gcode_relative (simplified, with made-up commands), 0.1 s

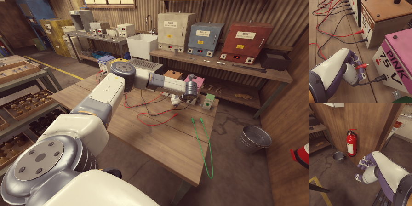R 526 -289 302, 42 28 -86, 55 -84 0, 22, tips 15 29 124, 21 65 126, 4 65 125, -12 66 122, -28 68 109. L 684 275 42, 53 -16 -83, 14 -95 28, 1, tips 18 -34 106, 19 -56 108, 6 -45 62, -11 -43 56, -22 -42 51. Base. Head 39 41. Camera 116 52 547, 59 47 -66, 62 -78 0

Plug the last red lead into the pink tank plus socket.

T1 G91 G1 X0.0 Y0.0 Z0.0 A0.0 B0.0 C0.0 S21.4
T2 G91 G1 X0.6 Y0.0 Z-1.1 A-0.3 B0.1 C0.5 S0.0
